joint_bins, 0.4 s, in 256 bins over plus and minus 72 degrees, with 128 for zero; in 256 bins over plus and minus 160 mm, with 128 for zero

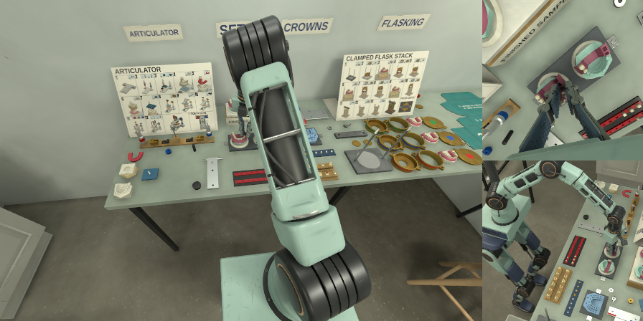R joints -16 50 -19 79 18 53 17, 620 39 67, 1 0 -100, -42 -91 -1, 14. Torso joints 394. Base. Camera -5 127 673, 61 -7 -79, -11 -99 0

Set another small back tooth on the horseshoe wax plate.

127 120 126 138 128 127 131 31 128 128 128 128
